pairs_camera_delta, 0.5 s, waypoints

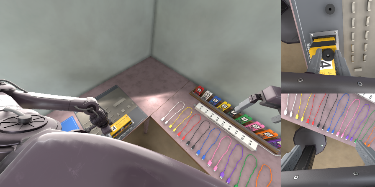R 430 77 379, 0 58 81, 94 28 -20, 110. L -216 242 691, 0 58 81, -51 -70 50, 24. Base. Head 20 54. Camera 1609, 0 -58 -81

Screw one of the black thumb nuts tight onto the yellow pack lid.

R: position x=+0 y=+0 z=+0 | L: position x=+1 y=+0 z=+1 rotation rx=+0.0 ry=+35.7 rz=+50.1 grip=-6 | base forward=+0 left=+0 turn_left=+0.0
